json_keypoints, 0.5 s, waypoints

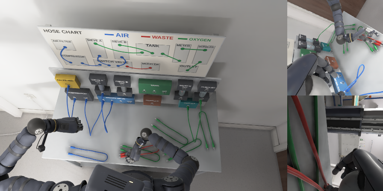R 286 -10 23, -5 74 -67, -100 -6 0, 14, tips 15 26 125, 15 67 126, 6 43 75, -10 40 66, -21 39 59. L 406 226 372, 41 -7 -91, 17 99 0, 19, tips 15 -23 124, 15 -71 125, 6 -43 74, -10 -40 66, -21 -39 59. Base. Camera 69 -112 1442, 42 -2 -91, -5 -100 -1
{"right": {"points": [291.3, -99.7, 103.4, 302.6, -9.3, 23.5, 269.1, -11.4, 23.4], "thumb": [14.7, 26.5, 124.5], "index": [15.0, 67.1, 125.5], "middle": [6.1, 43.2, 74.6], "ring": [-9.8, 39.8, 66.3], "little": [-20.9, 39.1, 59.3]}, "left": {"points": [356.2, 235.0, 481.0, 408.9, 245.4, 371.9, 402.2, 206.9, 372.1], "thumb": [15.0, -23.0, 123.9], "index": [15.0, -70.9, 125.5], "middle": [6.1, -43.2, 74.1], "ring": [-9.9, -39.8, 65.6], "little": [-21.0, -38.9, 59.1]}, "base": [0.0, 0.0, 0.000]}

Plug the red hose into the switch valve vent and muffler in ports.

{"right": {"points": [272.8, -98.7, 94.9, 284.2, -8.3, 15.0, 250.4, -10.5, 14.8], "thumb": [14.6, 26.3, 124.5], "index": [14.6, 67.5, 125.7], "middle": [6.1, 43.2, 74.7], "ring": [-9.9, 39.9, 66.5], "little": [-21.5, 39.1, 58.9]}, "left": {"points": [356.6, 235.2, 480.8, 409.2, 245.5, 371.7, 402.6, 207.0, 371.9], "thumb": [15.6, -22.4, 123.8], "index": [14.8, -70.5, 125.4], "middle": [6.0, -43.4, 74.5], "ring": [-10.0, -39.9, 65.5], "little": [-21.3, -39.1, 58.9]}}
